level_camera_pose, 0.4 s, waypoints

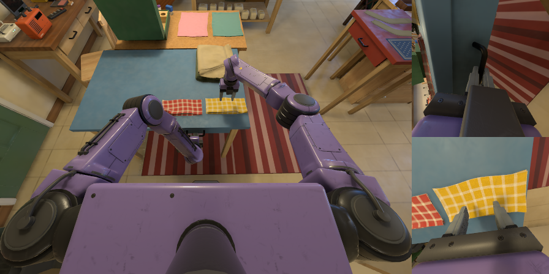R 120 634 528, 0 100 0, 100 0 1, 57. L -64 785 354, -2 62 78, 2 78 -62, 12. Base. Head 0 66. Camera 1485, 0 91 41, 100 0 0
R530658382500600500600500501057 L484696338498562578502578438012 B500500500 E500500

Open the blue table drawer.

L485696299498562578501578438000
